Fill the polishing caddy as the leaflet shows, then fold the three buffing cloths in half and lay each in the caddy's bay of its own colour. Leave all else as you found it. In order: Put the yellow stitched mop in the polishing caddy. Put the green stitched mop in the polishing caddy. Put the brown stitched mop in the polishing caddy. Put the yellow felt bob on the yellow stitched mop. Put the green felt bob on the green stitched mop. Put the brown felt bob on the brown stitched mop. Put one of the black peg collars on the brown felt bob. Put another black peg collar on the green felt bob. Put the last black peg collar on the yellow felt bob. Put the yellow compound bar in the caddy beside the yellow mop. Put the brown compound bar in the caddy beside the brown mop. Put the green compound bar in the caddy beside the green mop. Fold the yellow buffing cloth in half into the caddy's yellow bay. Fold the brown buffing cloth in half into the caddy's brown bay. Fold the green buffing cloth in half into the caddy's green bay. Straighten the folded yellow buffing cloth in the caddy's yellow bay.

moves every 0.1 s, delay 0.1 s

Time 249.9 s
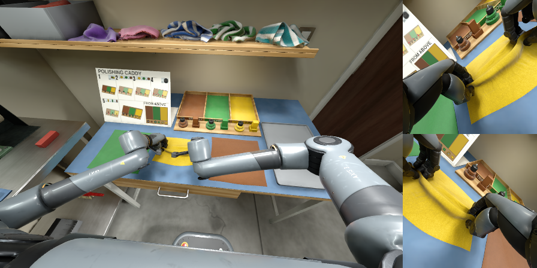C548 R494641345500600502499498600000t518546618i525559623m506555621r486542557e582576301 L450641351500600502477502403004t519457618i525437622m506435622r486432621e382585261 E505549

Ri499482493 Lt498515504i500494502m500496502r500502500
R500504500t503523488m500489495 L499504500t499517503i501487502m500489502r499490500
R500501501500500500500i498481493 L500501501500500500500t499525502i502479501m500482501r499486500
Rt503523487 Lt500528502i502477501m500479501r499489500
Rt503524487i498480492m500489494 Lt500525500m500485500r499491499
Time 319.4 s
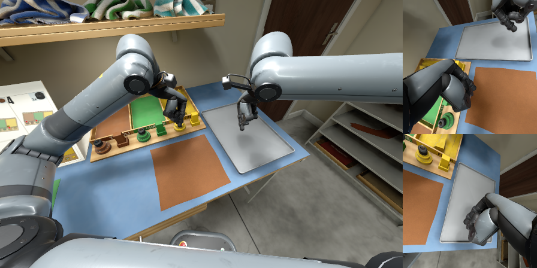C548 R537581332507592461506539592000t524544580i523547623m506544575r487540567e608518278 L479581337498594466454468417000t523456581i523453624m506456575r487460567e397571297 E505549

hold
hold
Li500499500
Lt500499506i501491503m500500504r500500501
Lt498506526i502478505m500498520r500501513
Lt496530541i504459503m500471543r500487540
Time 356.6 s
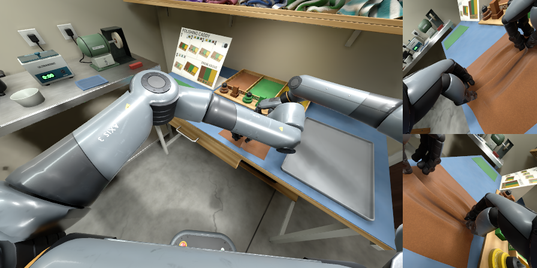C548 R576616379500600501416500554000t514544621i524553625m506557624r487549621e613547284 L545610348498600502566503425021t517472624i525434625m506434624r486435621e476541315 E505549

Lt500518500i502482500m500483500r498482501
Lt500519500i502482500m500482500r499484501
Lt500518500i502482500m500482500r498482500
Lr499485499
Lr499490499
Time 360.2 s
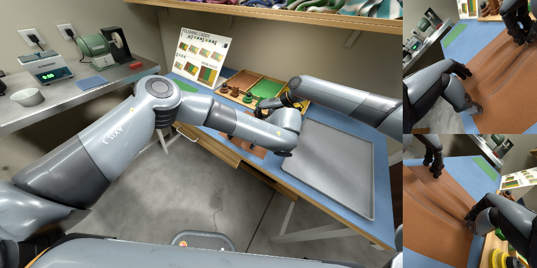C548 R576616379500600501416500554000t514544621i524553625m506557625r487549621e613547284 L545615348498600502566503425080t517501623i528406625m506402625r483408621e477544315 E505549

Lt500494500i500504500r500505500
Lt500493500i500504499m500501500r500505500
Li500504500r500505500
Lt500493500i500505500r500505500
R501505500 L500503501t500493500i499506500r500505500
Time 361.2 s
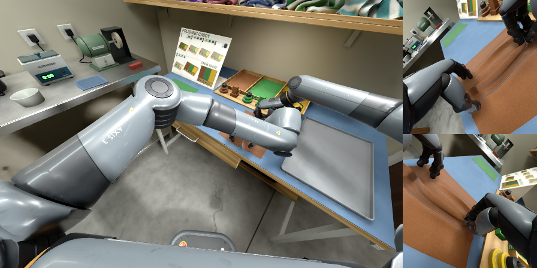C548 R576616379500600501416500554000t514544621i524553625m506557624r487549621e613547284 L545615348498600502566503425067t516492623i527416624m506402624r485425621e476544315 E505549

Li499505500r500505500
Lt500494500i499505500r500505500
Lr500505500
Li499505500r500505500
Lt500495500r500505500
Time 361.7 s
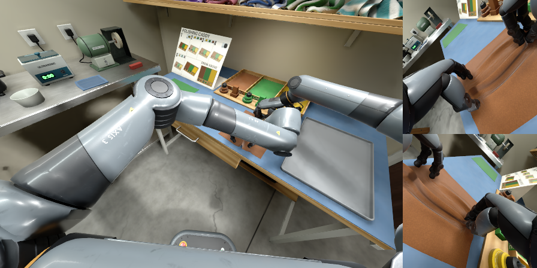C548 R576616379500600501416500554000t514544621i524553625m506557624r487549621e612547284 L545615348498600502566503425063t516489623i527417625m506402624r486432621e476544315 E505549

Lr500505500
Lt501495500i500501500r500505500
Lr500505500
Lt501494500r500505500
Lt501499500r500505500
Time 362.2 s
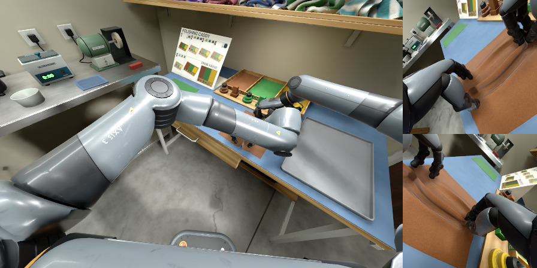C548 R576616379500600501416500554000t514544621i524553625m506557624r487549621e612547284 L545615348498600502566503425061t516488623i527417625m506402624r486440621e476544315 E505549

Lt501485499i499508500m500505501r498476500
Lt502471495i499516498m500510500
Lt504460489i498523496m500514500
L500504500t504467488i498522495m500515499r500497499
Lt502480492i499516496m500517499r501506500
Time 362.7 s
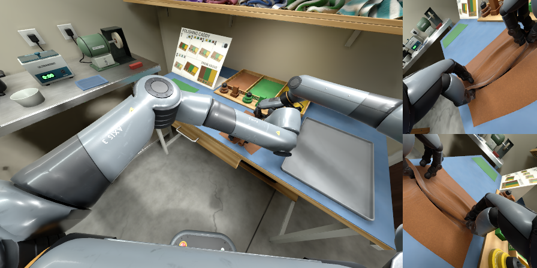C548 R576616379500600500416500554000t514544621i524553625m506557624r487549621e613547284 L545615348497600502566503425012t519452615i525438621m506410624r484417621e476544315 E505549

R502505499 L502503499t501490497i499511497m500516498r501509500
Lt501490496i499513496m500514498r501509500
Lt501488495i499516495m500511499r501508500
Lt502487494i499517494m500507499r501506500
Li498518494m500506499r500505500
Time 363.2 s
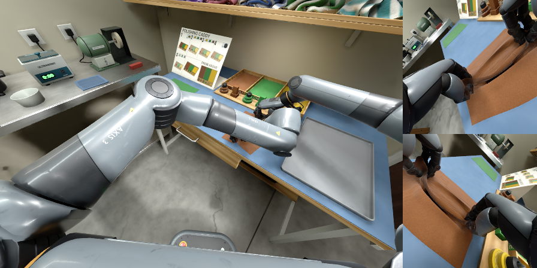C548 R577616379500600501416500554000t514544621i524553625m506557624r487549621e613547284 L545615348498600502566503425001t519450616i525437623m506428623r485430621e477544315 E505549

Lt502486493i498520494
Lt502485493m500503500r500503500
Lt502484492i498521493m500503500r500503500
Lt502482491i498522492m500503500r500503500
Rm500489494 Li498523491m500504499r500503500
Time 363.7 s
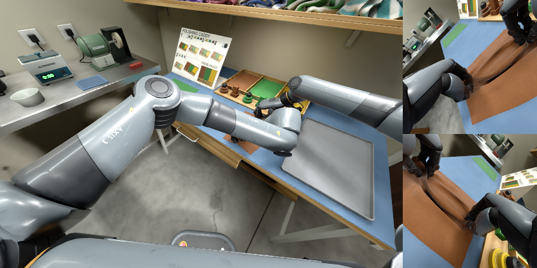C548 R577616379500600501416500554000t514544621i524553625m506557625r487549621e613547284 L545615348498600502566503425000t519450617i525437625m506433622r486435621e476544315 E505549

L501504500t503481490i498524491r500503500
hold
Lt503481489i498525490m500503500
Lt503480489r500501500
R501504500 L500504501i498526490r500501500
Lt503479488m500503499r500502500
L500503501m500504499
Li498527489
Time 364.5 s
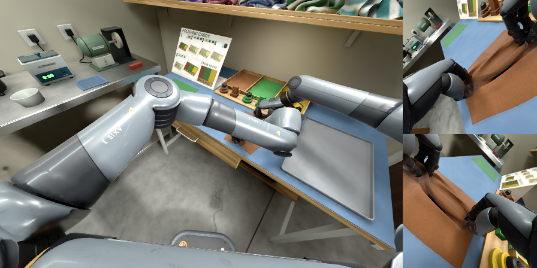C548 R576616379500600500416500554000t514544621i524553625m506557624r487549621e613547284 L545614348498600502566503425000t518449619i525437626m506436622r486440621e476544315 E505549

R501503500 Lt503478487r500501500
hold
L500502501m500504499r500501500
R501502500
hold
R501501500 L500501500t503477487
R501500500 L500500500i498528489
R501499500 L500499501i498528488r500501500
R500498500 L500498501i498529488m500504498
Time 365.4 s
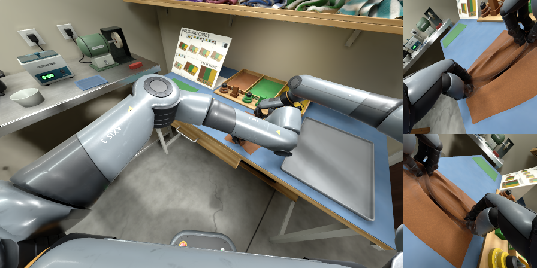C548 R577615378500600500416500554000t514544621i524553625m506557624r487549621e612546283 L545614348498600501566503425000t518449619i525437626m506436623r486441621e476543315 E505549

R500497500 L500497500t504477486
R500496500m500489495 L500496500r500501500
R500495500 L500496500
R499494500 L499495500
R499494500t508530484r500499500 L499494500
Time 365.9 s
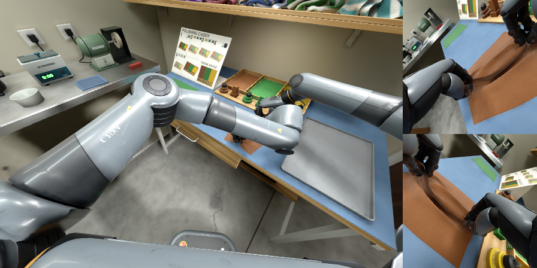C548 R576613378500600500416500554000t514544621i524553625m506557625r487549621e613546283 L545612348498600501566502425000t517448619i525438626m506437622r487443621e475542315 E505549

R500493500 L500493500
R500493500 L500493500
R500495500i498475488m500488494
L500498499
hold
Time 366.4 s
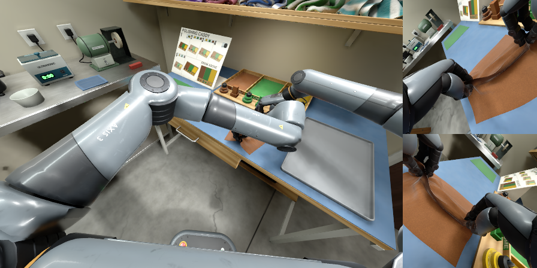C548 R576611378500600500416500554000t514544621i524553626m506557625r487548621e613545283 L545609348498600501566502425000t517448619i525438626m506437622r487443621e475541315 E505549

L500500500
hold
R500498500 L500499500
R500496500 L500496500
R500491500 L500493500
R500488499 L499490499
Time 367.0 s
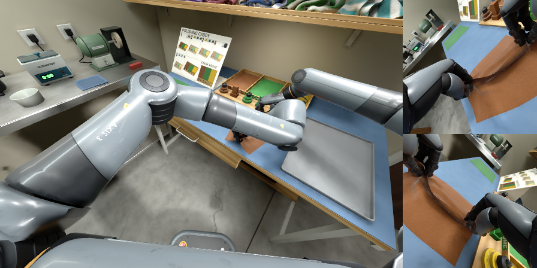C549 R576609378500600500416500554000t514544621i524553626m506557625r487548621e613544283 L545608348498600501566502425000t517448619i525438626m506437622r487443621e475541315 E505549

R500485500 L499487499
R499483500e499491500 L500485500e502485498
R499483500 L500485501e503479496
R500484499 L500485500e501484497
R501484500 L500486500e500489498
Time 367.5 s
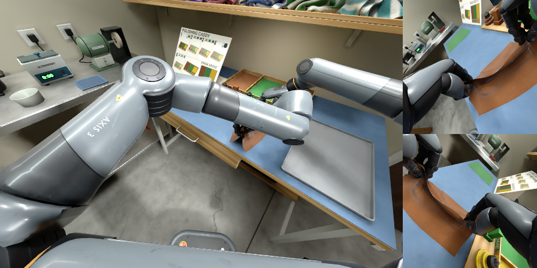C548 R576600378500600500416500554000t514544621i524553626m506557625r487548621e613540282 L545600348498600501566502425000t517448619i525438626m506437622r487443621e475533314 E505549

R500485500 L500486500
R499486500 L499487500
R500487500 L499487500e500490498
R500487500500499501500 L500487500e502486496
R501487500501499503500 L501487500501500501500e502487495
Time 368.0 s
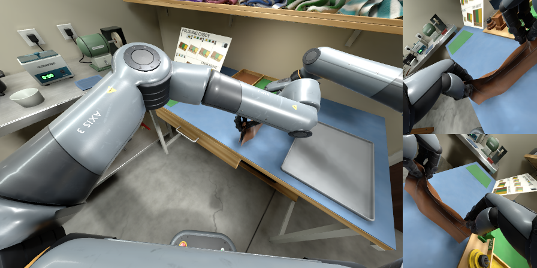C549 R577593378500600500416500554000t514544621i524553626m506557625r487548621e613538281 L545593348498600501566502425000t517448619i525438626m506437622r487443621e475528313 E505549

R501487500502499503500 L501488500e502489495
R501488500502500503500i498475488 L500488500m500504499
R501488500502500504500 L500487501
R502488500502499505500t508531483 L501488501501501500500
R502488501503499506500 L501488500t505477486
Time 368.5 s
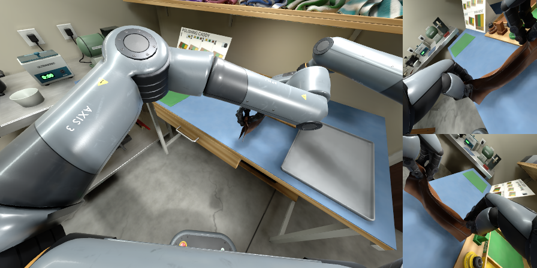C548 R577586379492600504415491553000t514544621i524552626m506556625r487548621e614537279 L546586348497600503566504425000t517448619i525438626m506437622r487443621e475523311 E505549

R502488501504499507500 L501488500501501501500e502489495
R502488500504498508500 L502489500e504487493
R502489500503498508500m500488494 L502489500501500500500e504488494
R503490501504499508500i498475488 L501489501502500500500e502490495
R502489501505499509500 L501489502502501501500
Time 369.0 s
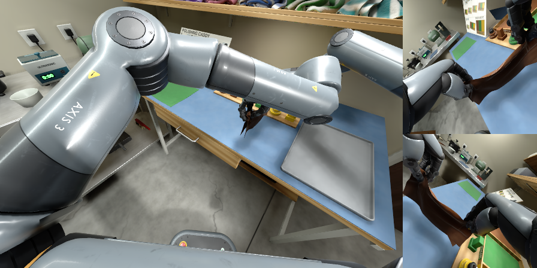C548 R578580379478597511416476549000t514543621i524552626m506556625r487548621e616539278 L546580348497600505565506424000t517448619i525438626m506437623r487443621e476518308 E505549

R503489501505498510500 L502490501
R503490501505498511500 L503489500501501501500
R503491501505498511500 L502490501502501501500
R503491501505497511500 L502490501
R503491501506497512500e501517501 L502491501502501500500
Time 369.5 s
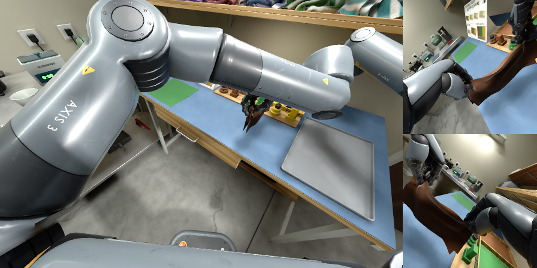C548 R579574380459589519421455542000t514543622i524552625m506556625r487548621e617543277 L547574349495600508564509423000t517448619i525438626m506437623r487443621e477516307 E505549

R503492501506498513500e502521501 L502491501502501501500
R504493501506498513500e500521501 L502491501502501501500e502498498
R504493502507498513500e498521503 L503492501502501501500e503498497
R503494502507497514500e496523504 L502492502502501501500e503496496
R504494502507497515500e494523506 L502492502502501501500
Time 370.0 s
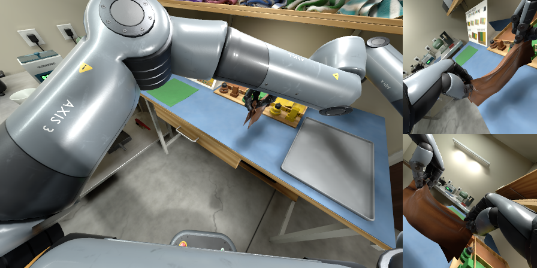C548 R580570381440576526432435533000t514543622i524552625m506556625r487548621e617552277 L549570350494599511562513423000t517448619i525438626m506437623r487443621e478515306 E505549

R504495502507497514500e492523508 L503493501502501501500
R503495501506498513500e492523508 L503494501502501501500
R502496501505498511500e492517506 L502495501502501500500
R501498501504498508500m500488494e492513506 L501497500m500505498
R500499501502499504500 L500498500
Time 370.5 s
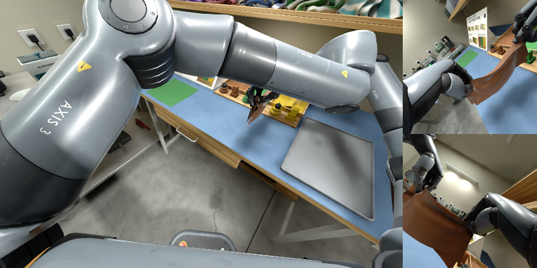C548 R581567382422555531449417521000t513543622i524552625m506556625r487548621e612565281 L550567351493599515560516422000t517448619i525439626m506437622r487443621e480513304 E505549

hold
hold
hold
hold
hold
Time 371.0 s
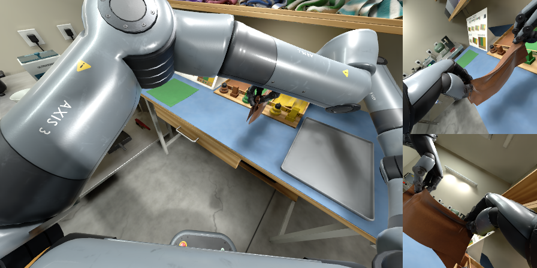C548 R581567382422554531450416521000t513543622i524551625m506556625r487548621e612565281 L550566351493599515560516422000t517448619i525439626m506437622r487443621e480513304 E505549

R499499500
hold
hold
hold
R501499499 B501500501
B507500501
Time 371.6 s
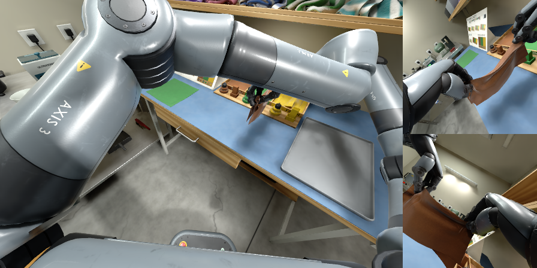C548 R581566382422554531450416521000t513543622i524551625m506556625r487548621e612565281 L550566351493599515560516422000t517448619i525439626m506437622r487443621e480513304 E505549

R500500500 L500500500 B519500500
B531500496
Ri498475488 B542499489
B550498487
Rt508533482 L502500500500500501500 B557498488
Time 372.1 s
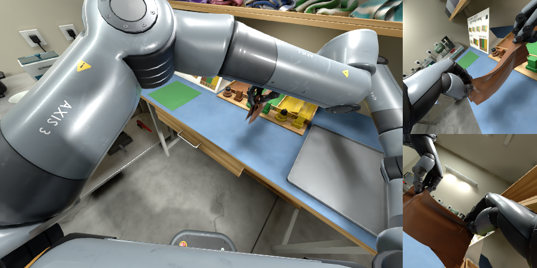C548 R581566382422555531450416521000t513543622i524551625m506556625r487548621e613565284 L550566351493599515560516422000t517448619i525439626m506437622r487443621e481513307 E505549

B561498491
B563498494
B562498495
B558498496
B551498497
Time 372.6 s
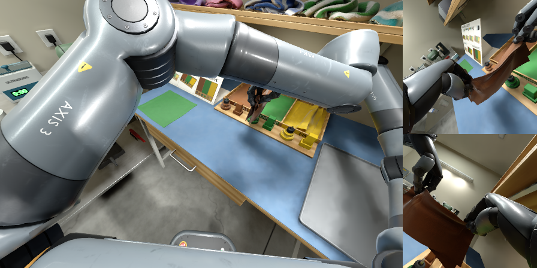C549 R581567382422554531450416521000t513543622i524551625m506556625r487548621e612565284 L550566350492599515560516422000t517448619i525439626m506437622r487443621e481513306 E505549

B543498498
B533498500
B521498501
B509498503
hold
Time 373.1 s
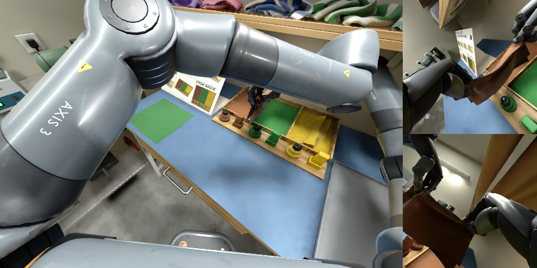C549 R581567382422554530450416521000t513543622i524551625m506556625r487548621e612565281 L550567350492599514560516422000t517448619i525439626m506437622r487443621e480513303 E505549

hold
hold
hold
hold
hold
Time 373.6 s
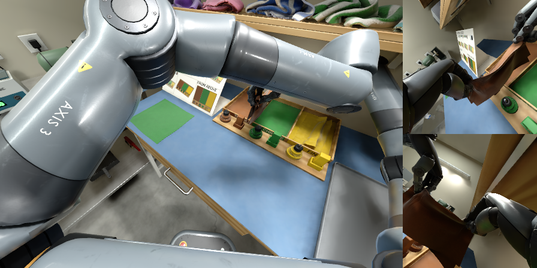C548 R581566382422554531450416521000t513543622i524551625m506556625r487548621e612565281 L550566350492599515560517422000t517448619i525439626m506437622r487443621e480513304 E505549

hold
B500500500
hold
hold
hold
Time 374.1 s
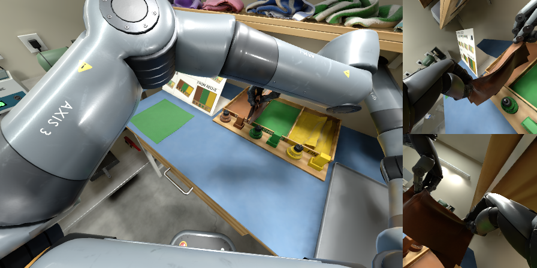C549 R581566382422554531450416521000t513543622i524551625m506556625r487548621e612565281 L550566351492599515560517422000t517448619i525439626m506437622r487443621e480513304 E505549

hold
hold
hold
hold
hold
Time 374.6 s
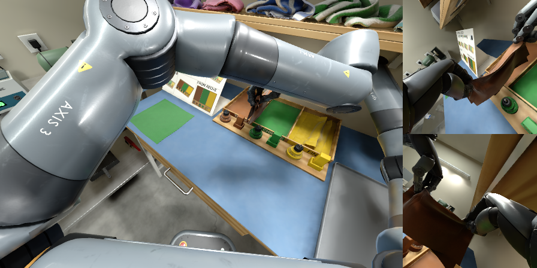C548 R581566382422554531450416521000t513543622i524551625m506556625r487548621e612565281 L550566351492599515560517422000t517448619i525439626m506437622r487443621e480513304 E505549

hold
hold
hold
hold
hold
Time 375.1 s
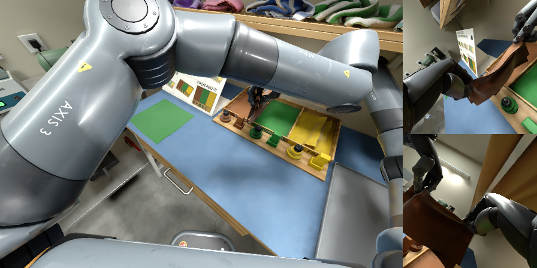C548 R581566382422554531450416521000t513543622i524551625m506556625r487548621e612565281 L550566351492599515560517422000t517448619i525439626m506437622r487443621e480513304 E505549

hold
R501500503500501500500 L502500503501502500500
R504500507500503500500 L504500506503503501500
R506500511500505500500e495505506 L506501510505505501500
R508500514500506500500e493505508 L509500513507508501500
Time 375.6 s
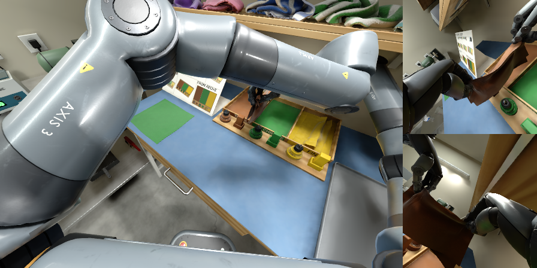C548 R582566385423554533450416522000t513543622i524551625m506556625r487548621e611566283 L552566352492598518558519421000t516448619i525439626m506437622r487443621e481514303 E505549

R509502517499507500500e492502510 L511501516507509501500
R510501518499507500500e491499510 L511501516507509500500
R511502518499507500500 L511502516507508500500
R510502517500507499500 L511502516506508499500
R510501516500507499500 L510503515506508498500
